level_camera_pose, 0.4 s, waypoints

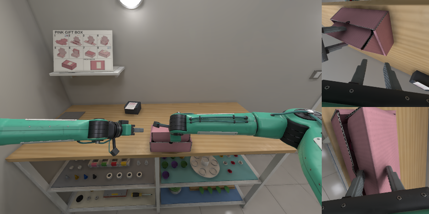R 65 462 500, -2 80 60, -1 -61 80, 47. L -119 417 476, 58 54 61, -82 39 42, 36. Base. Head 3 30. Camera 585, 0 50 87, 100 0 0
R516616375498580560499439580047 L470604369558554561418539542036 B500500500 E500500

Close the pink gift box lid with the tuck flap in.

R517618371498591541498459591058
